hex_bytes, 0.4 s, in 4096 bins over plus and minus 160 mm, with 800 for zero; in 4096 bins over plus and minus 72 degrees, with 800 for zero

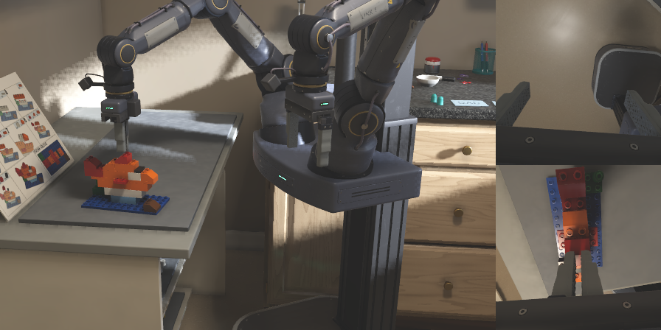R -293 470 1411, 0 100 0, 22 0 98, 6. L 118 391 1154, 0 100 0, -41 0 91, 110. Base. Camera 632, 0 34 94, 100 -1 0

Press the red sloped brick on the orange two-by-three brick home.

6E89A65537FC7FF800949800800800800800800000800800800
